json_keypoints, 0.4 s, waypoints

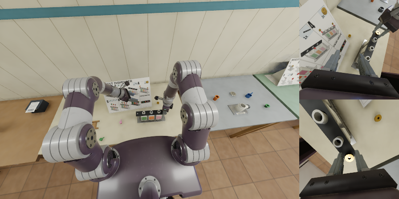R 385 -191 976, 0 0 -100, 91 -42 0, 36. L 486 46 1075, 19 -64 -74, -96 -29 1, 56. Base. Camera 14 -10 1716, 56 -8 -82, -14 -99 0
{"right": {"points": [385.2, -190.7, 1095.9, 359.8, -179.3, 975.8, 410.8, -203.0, 975.9]}, "left": {"points": [462.5, 123.6, 1163.8, 449.2, 35.2, 1075.1, 522.0, 57.6, 1074.6]}, "base": [0.0, 0.0, 0.000]}

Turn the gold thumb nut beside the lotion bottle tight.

{"right": {"points": [384.9, -190.9, 1096.0, 361.2, -205.6, 975.9, 409.4, -176.8, 976.0]}, "left": {"points": [462.6, 123.4, 1163.8, 449.2, 35.1, 1075.1, 522.0, 57.4, 1074.7]}}
